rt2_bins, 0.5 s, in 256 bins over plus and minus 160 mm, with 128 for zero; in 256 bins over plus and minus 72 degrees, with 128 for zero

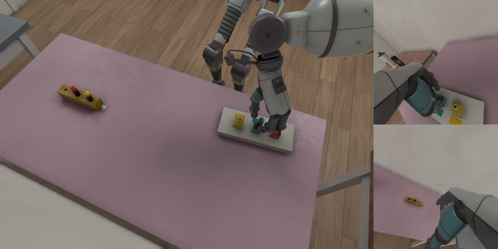R 625 -309 409, 0 0 -100, 100 0 0, 119, tips 21 -14 152, 30 130 154, 6 130 155. L 634 377 84, 2 -2 -100, -39 -92 1, 27, tips 22 -34 153, 33 -82 154, 9 -82 154. Camera 1023 396 648, -37 -29 -88, -60 80 -1

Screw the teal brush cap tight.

0 128 128 128 128 128 128 0 128 128 128 128 128 128 128 128 128 128 128 128 128 128 178 196 128 128 128 128 128 128 128 128 128
